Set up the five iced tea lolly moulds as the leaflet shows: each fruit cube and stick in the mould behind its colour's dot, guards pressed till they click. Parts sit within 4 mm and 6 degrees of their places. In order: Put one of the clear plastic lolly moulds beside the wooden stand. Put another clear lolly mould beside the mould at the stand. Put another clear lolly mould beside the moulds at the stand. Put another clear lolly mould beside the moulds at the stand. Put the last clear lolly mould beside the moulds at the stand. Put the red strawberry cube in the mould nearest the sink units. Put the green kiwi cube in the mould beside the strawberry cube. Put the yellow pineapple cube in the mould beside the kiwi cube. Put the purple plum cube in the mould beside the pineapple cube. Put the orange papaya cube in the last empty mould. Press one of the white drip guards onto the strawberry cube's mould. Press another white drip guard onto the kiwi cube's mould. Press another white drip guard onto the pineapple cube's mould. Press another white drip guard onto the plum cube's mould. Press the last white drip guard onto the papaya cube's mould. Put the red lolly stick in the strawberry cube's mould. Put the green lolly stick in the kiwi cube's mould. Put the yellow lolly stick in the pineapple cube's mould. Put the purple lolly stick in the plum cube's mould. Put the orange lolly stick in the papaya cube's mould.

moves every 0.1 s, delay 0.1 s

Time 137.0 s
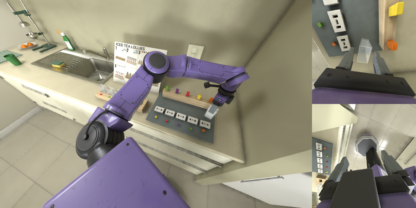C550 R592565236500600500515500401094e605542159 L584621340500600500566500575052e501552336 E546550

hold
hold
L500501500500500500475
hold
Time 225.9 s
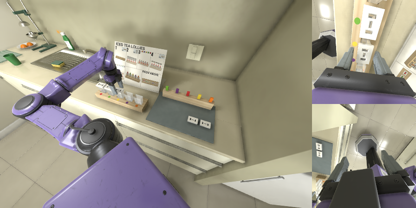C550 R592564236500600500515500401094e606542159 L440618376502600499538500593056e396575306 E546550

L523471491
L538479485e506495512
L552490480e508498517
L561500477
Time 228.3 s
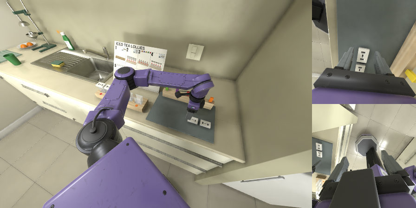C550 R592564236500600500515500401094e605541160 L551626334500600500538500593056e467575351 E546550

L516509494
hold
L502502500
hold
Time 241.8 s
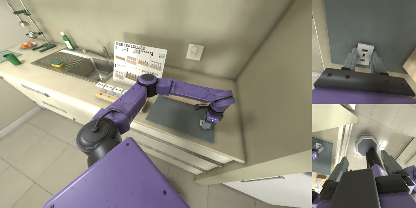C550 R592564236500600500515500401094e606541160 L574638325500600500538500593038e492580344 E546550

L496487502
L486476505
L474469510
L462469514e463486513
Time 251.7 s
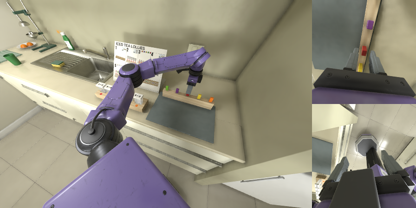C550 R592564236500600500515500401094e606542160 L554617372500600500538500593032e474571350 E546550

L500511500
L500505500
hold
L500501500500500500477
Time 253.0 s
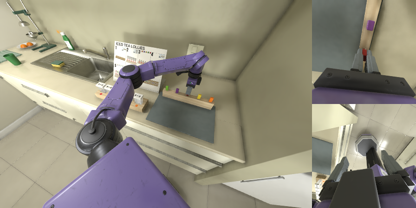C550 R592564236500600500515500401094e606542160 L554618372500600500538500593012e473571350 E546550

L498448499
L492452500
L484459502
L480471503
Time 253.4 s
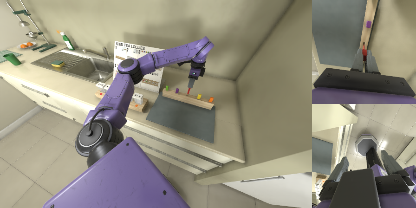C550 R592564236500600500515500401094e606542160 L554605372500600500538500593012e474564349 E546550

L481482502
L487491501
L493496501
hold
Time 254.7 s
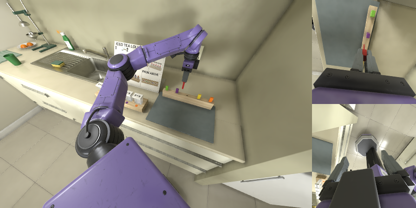C550 R592564236500600500515501401094e605542160 L542595374500600501538499593012e465560349 E546550

L433499507499500500500
L428500508
L427499508
L426499508
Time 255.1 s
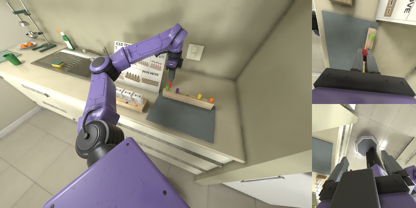C550 R592564236500600500515500401094e606542160 L524595376501600501538499593012e448562348 E546550

L426499508
L426500508
L426500508
L426500509
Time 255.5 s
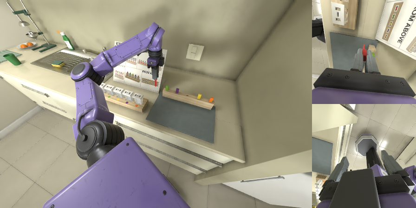C550 R592564236500600500515500401094e606542160 L498594379501600500538500593012e429566342 E546550

L426499509
L426499509
L426500508
L426500508
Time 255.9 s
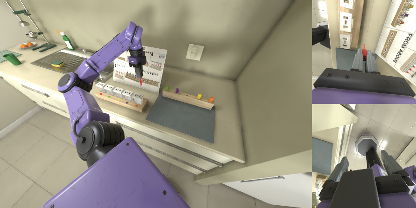C550 R592564236500600500515500401094e606542160 L478594382501600500538500593012e416572334 E546550

Re500500501 L425500509e473509472
L425499509e473501471
L425499509e475494471
Re500499500 L425498509e478488471
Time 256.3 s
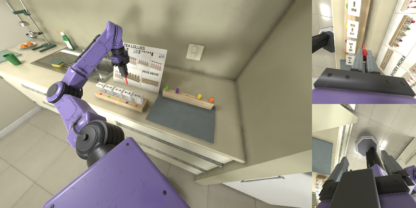C550 R592564236500600500515500401094e606542160 L454594384501600499538500593012e408577325 E546550

Re499499500 L425498509e481486473
L425497509e485486476
L426498509
L430500508
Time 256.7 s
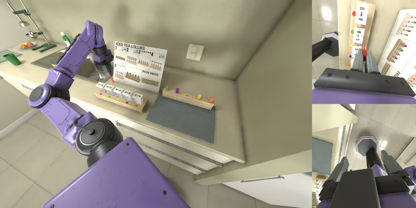C550 R592564236500600500515500401094e606541160 L428594388501600499538501593012e401573317 E546550

L437504507
L453509505
L470512504
L485510502
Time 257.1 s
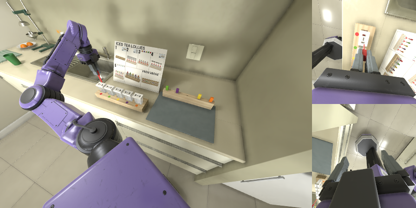C550 R592564236500600500515500401094e606541160 L409595390500600499538500593012e399571313 E546550

L494506501
hold
hold
hold
L500502500
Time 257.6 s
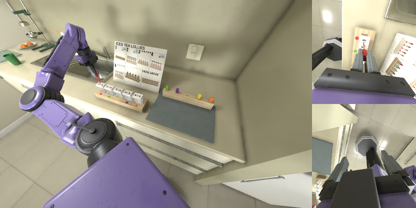C550 R592564236500600500515500401094e605541160 L407597390500600500538500593012e399572312 E546550

L500503499
L500506499
L500508499
L500510499
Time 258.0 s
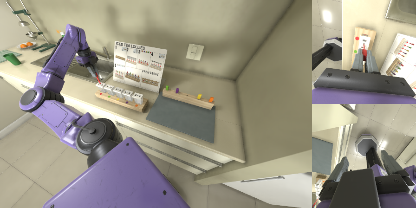C550 R592564236500600500515500401094e606541159 L407598390500600499538501593012e398572312 E546550

L500513499
L500520500
L500526500
L500528500
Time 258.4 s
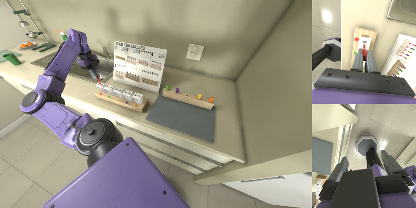C550 R592564236500600500515500401094e605541160 L407603390500600499538501593012e398574311 E546550

L500526500
L500521500
L500516500
hold
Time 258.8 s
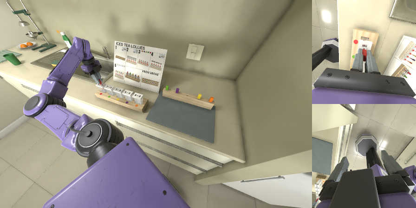C550 R592564236500600500515500401094e606541159 L407611390500600499538501593012e398578310 E546550

hold
hold
hold
L500501500500500500520
hold
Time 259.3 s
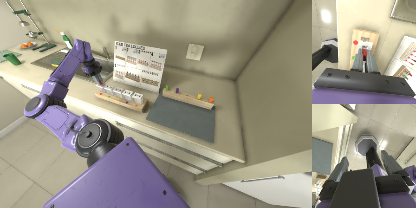C550 R592564236500600500515501401094e605541160 L407612390500600500538500593012e397580310 E546550

hold
hold
L500499499
L500494499
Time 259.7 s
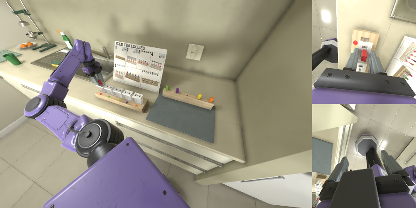C550 R592564236500600500515500401094e606541160 L407613390500600500538500593032e397580309 E546550

L500487500
L501476500
L504469500
L515472499
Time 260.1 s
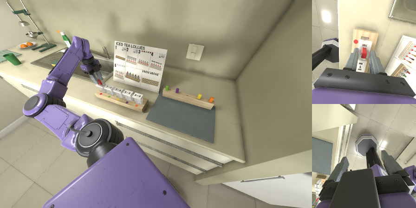C550 R592564236500600500515500401094e606541159 L407608390500600500538500593032e398578310 E546550

L529480499
L546490498
L560498498
L568504497500501500500
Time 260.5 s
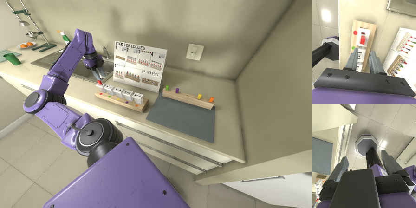C550 R592564236500600500515500401094e606541160 L414602390500600500538500593032e399576312 E546550

L573506497
L574506497
L575506497
L575506497
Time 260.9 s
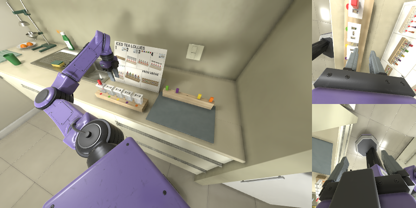C550 R592564236500600500515500401094e606541160 L439604389499600500538500592032e402577318 E546550

L575507496
L575507496
L575506497
L575506497500501499500
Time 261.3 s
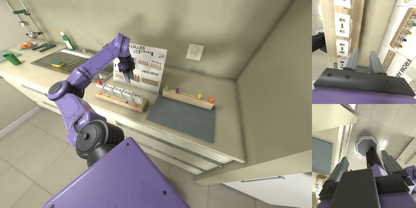C550 R592564236500600500515500401094e606541160 L462606388499600500538500592032e409577326 E546550

L575506497
L575507497
L575507497
L575507497
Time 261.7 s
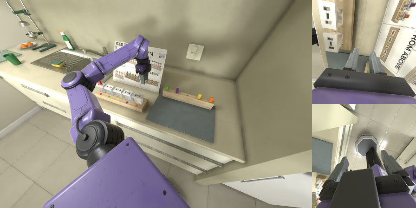C550 R592564236500600500515500401094e606541160 L486608387499600500539500592032e419572336 E546550

L574507497e550490526
L571506497
L565507497
L552506498
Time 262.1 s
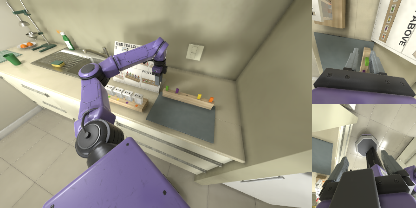C550 R592564236500600500515500401094e606541159 L506610386499600500539500592032e434568345 E546550

L537504498
L521502499
hold
L504500500
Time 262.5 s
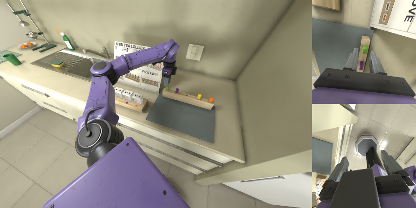C550 R592564236500600500515500401094e605541159 L520612385500600500539500592032e445567348 E546550

hold
hold
hold
L499505501500499500500
L499512501500498500500
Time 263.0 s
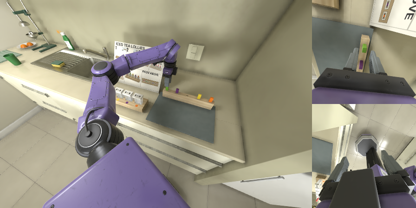C550 R592564236500600500515500401094e606541159 L521612385500600500539500592032e446567348 E546550

L498520501
L499526500
L499524500
L500519500
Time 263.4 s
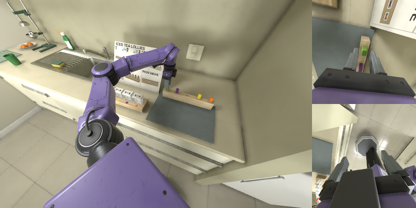C550 R592564236500600500515500401094e606541159 L521617386500600500538500593032e446569348 E546550

hold
L500505500
hold
L500501500500500500476
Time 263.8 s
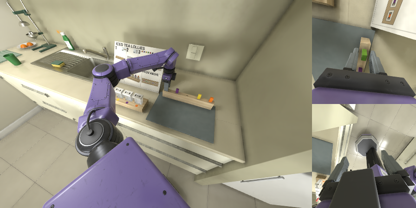C550 R592564236500600500515500401094e606541159 L521621386500600500538500593032e445570348 E546550

hold
L500500500
hold
L500499500
L500494500
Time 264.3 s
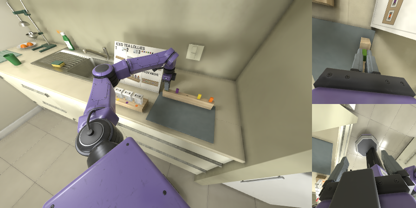C550 R592564236500600500515500401094e606541160 L521622386500600500538500593012e445570348 E546550

L500487500
L500473500
L500461500
L499452500
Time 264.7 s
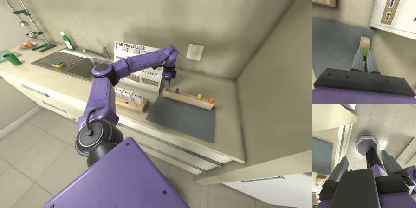C550 R592564236500600500515500401094e606541159 L521617386500600500538500593012e445569348 E546550

L497450499
L489455499
L481462499
L476474499
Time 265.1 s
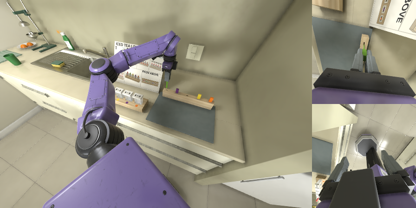C550 R592564236500600500515500401094e605541160 L519602386500600500538500593012e446564348 E546550

L478484499
L485493499
hold
hold
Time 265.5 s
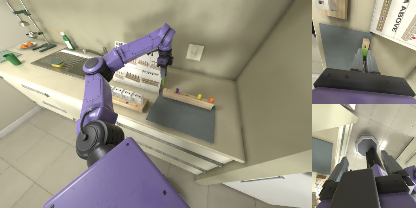C550 R592564236500600500515500401094e606541159 L513596385500600500538500593012e442562346 E546550

hold
hold
hold
L494499500
L487499500
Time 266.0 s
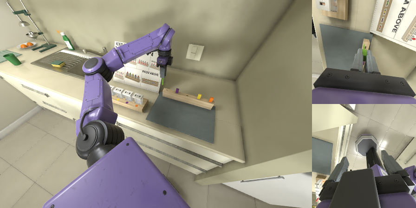C550 R592564236500600500515500401094e606541159 L512596385500600500538500593012e441562346 E546550

L472499500
L459498499
L445498498
L436498498
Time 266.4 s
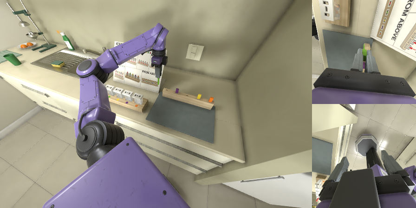C550 R592564236500600500515500401094e605541159 L503596385500600500538500593012e435564344 E546550

L431498497
L430498497
L430498497
L430499497
